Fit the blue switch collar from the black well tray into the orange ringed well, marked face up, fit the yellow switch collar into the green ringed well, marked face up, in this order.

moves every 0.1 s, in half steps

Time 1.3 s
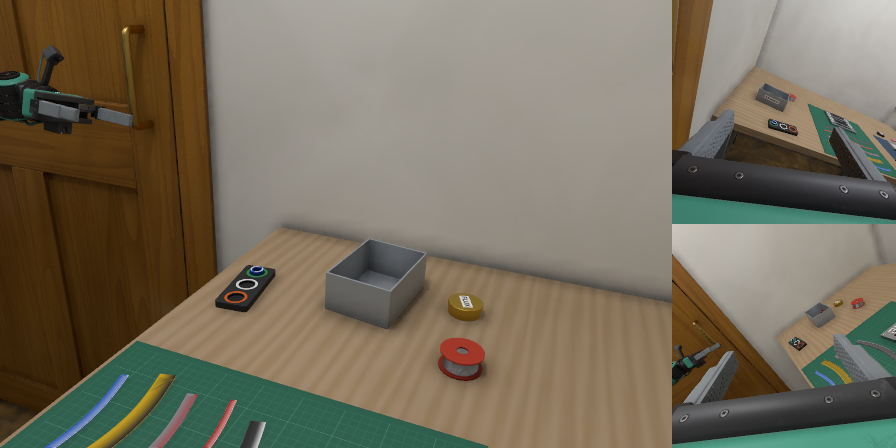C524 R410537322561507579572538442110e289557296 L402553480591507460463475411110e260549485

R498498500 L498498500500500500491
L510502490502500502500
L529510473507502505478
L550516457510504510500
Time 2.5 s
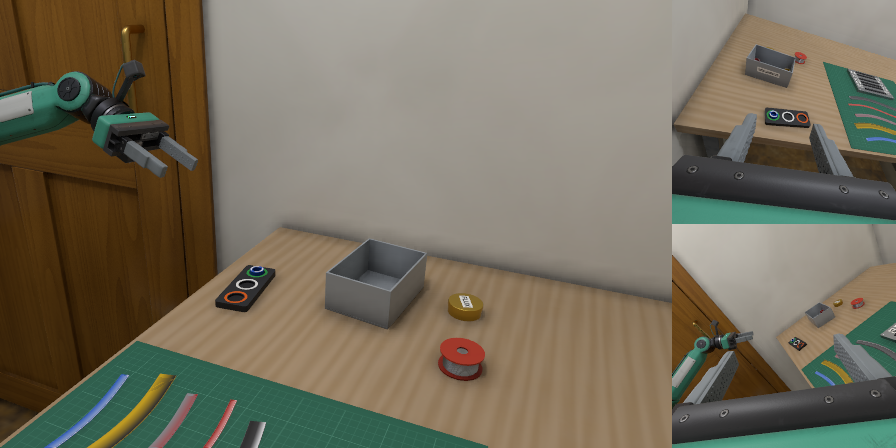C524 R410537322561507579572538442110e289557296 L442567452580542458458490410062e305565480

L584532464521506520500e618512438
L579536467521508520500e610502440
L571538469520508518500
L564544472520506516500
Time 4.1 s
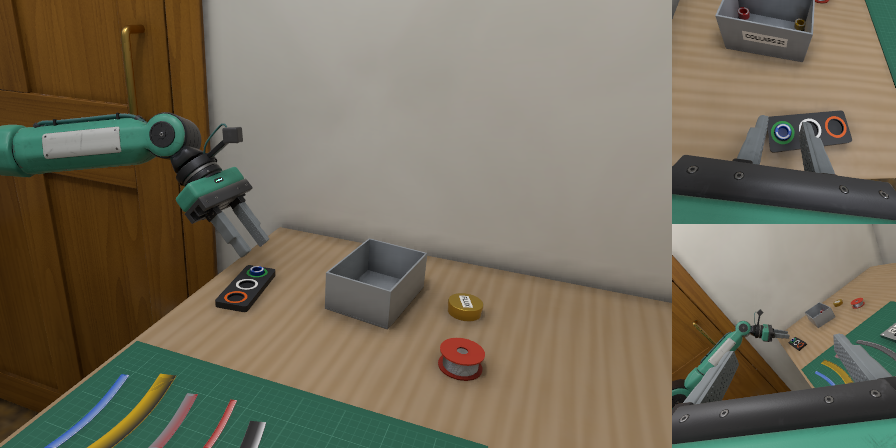C524 R410537322561507579572538442110e289557296 L471594437562569464451500413036e344563466

L510530490e512496489
L505520495e509496494
L500516498e505498497
L498516500500500500497e504500499
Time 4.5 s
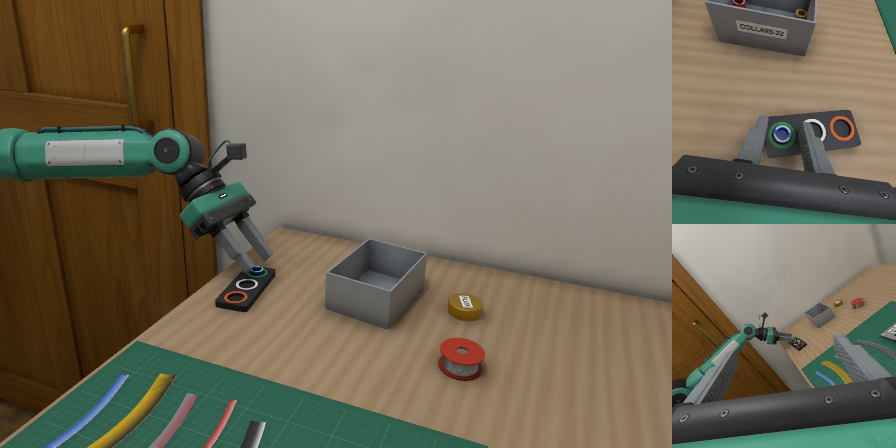C524 R410537322561507579572538442110e289557296 L473599436563570465451501413034e345562464

L498512502
hold
hold
L498498500500500500481
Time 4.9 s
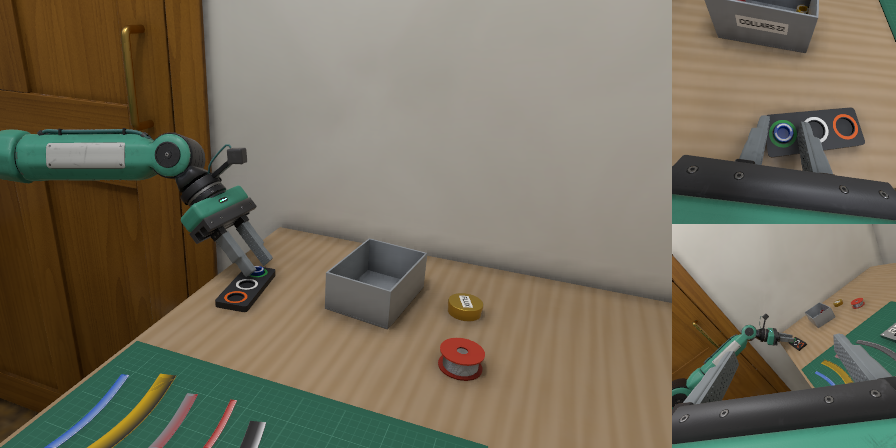C524 R410537322561507579572538442110e289557296 L473600436563570465451500413024e345563465

hold
hold
hold
L498498500500500500492
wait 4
L498496502
L496496503
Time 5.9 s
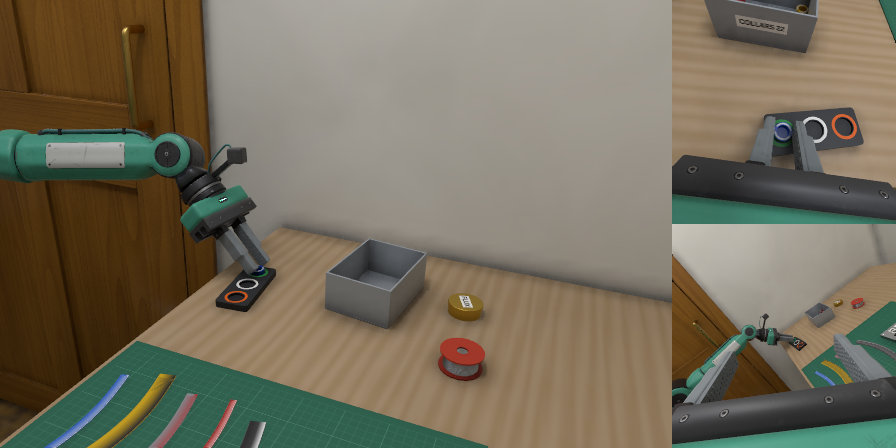C524 R410537322561507579572538442110e289557296 L473600436562570465451501413021e345563465

hold
L498498500
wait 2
L498488500
L498474500
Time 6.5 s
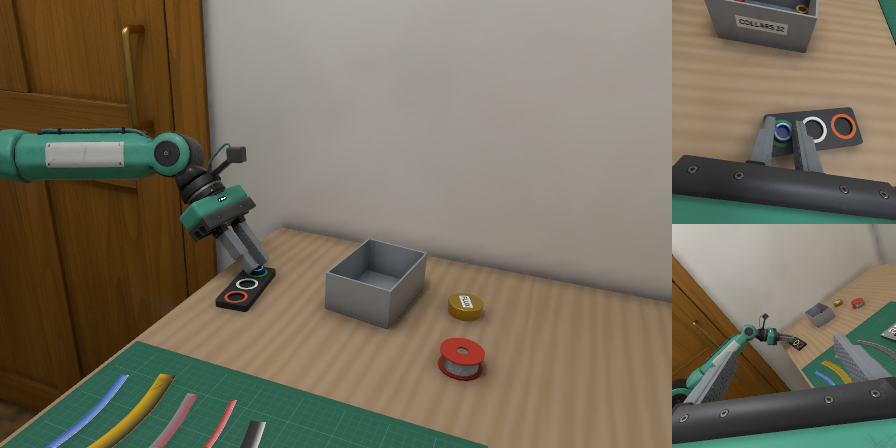C524 R410537322561507579572538442110e289557296 L472599436562570465451500413021e345563465

L496470493498500500500
L494474479
L487482460
L483492440
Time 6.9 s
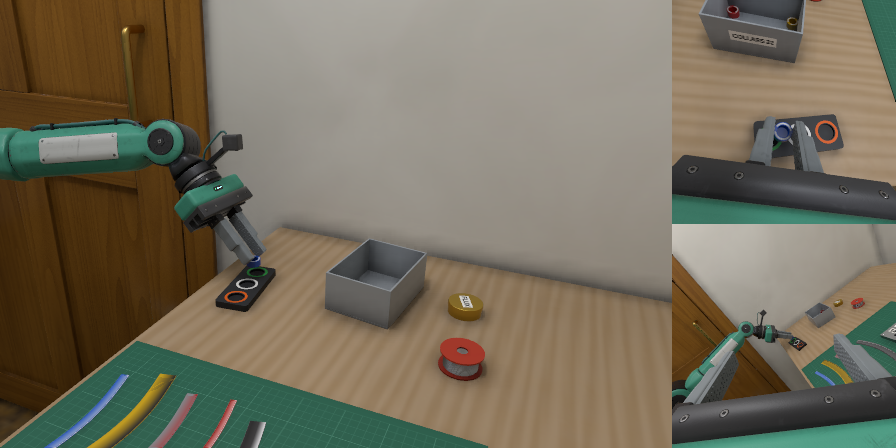C524 R410537322561507579572538442110e289557296 L471594431562570464450500413021e344563461

L482498434
L482500436e486500432
L486508452
L492518473
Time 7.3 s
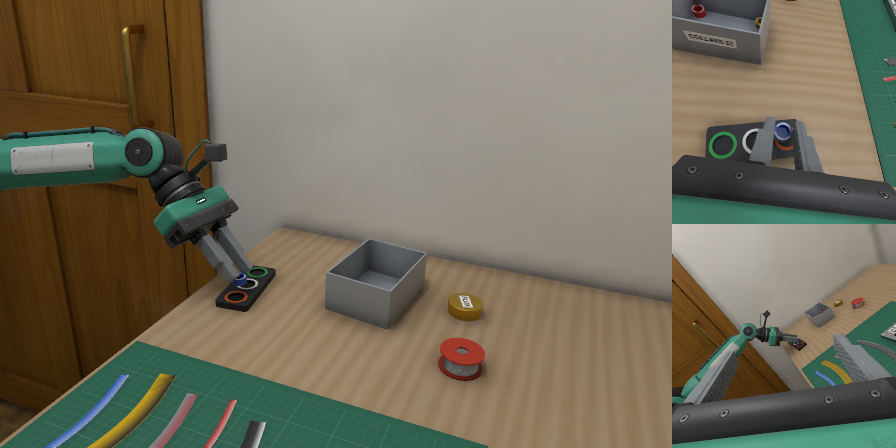C524 R410537322561507579572538442110e289557296 L468595418562570464451500413021e341563449

L496518493
R499498504
hold
hold
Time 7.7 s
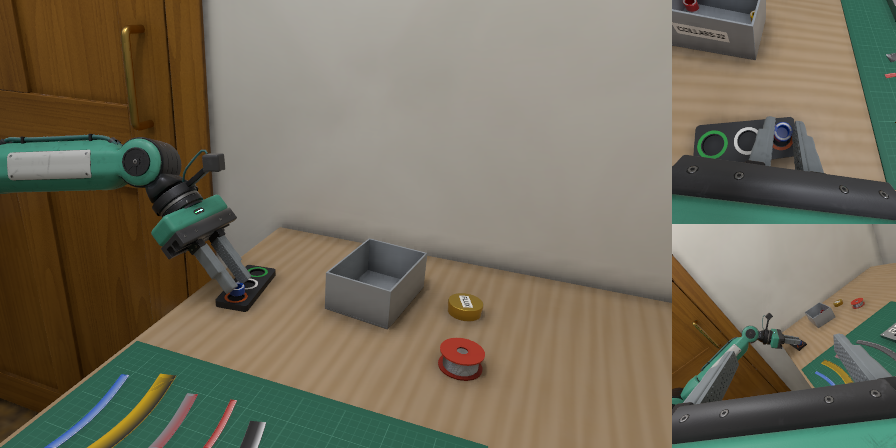C524 R410537322561507579572538442110e289557296 L468597416562570464451500413021e341563449

L498500502
L496506503
L495510505
L495508503
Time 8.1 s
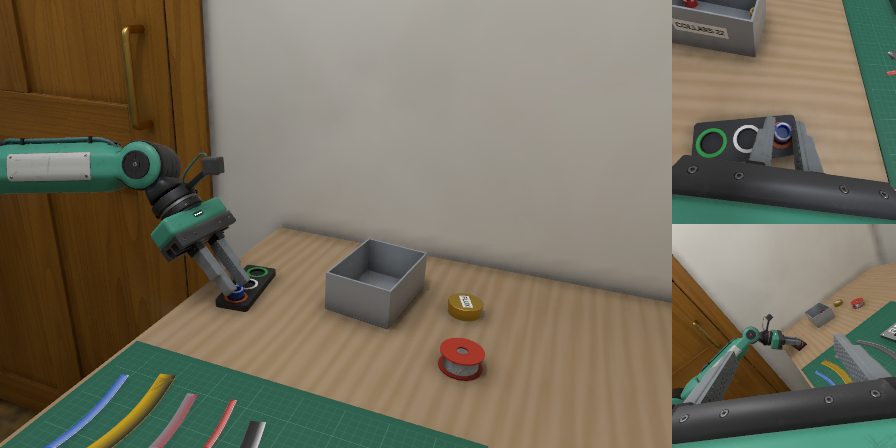C524 R410537322561507579572538442110e289557296 L467599417562570464450500413021e340563449

L496506503
L498506502
L500508502
hold
